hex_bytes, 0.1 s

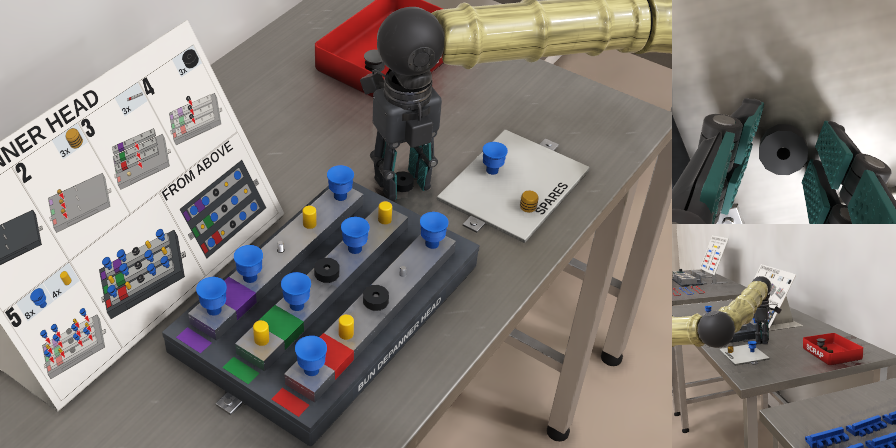R 95 999 1115, 0 100 0, 92 0 39, 41. Base. Camera 1871, 0 70 71, 100 0 0

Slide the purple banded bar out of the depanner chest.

8037FC70A800800800A2A800800800
